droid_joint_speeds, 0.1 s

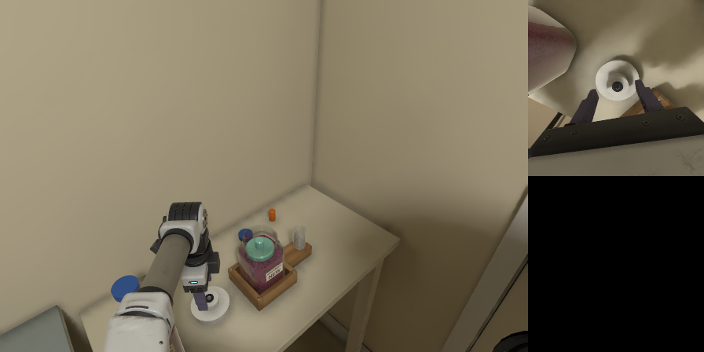R joints -47 98 98 97 83 81 88, 772 -4 69, 0 0 -100, 69 -72 0, 66. Torso joints 619. Camera 353 218 688, 57 -60 -56, -74 -67 -4

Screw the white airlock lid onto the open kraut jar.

[0.02, -0.05, 0.06, 0.05, 0.06, -0.06, -0.07, 0.40, 0.000]
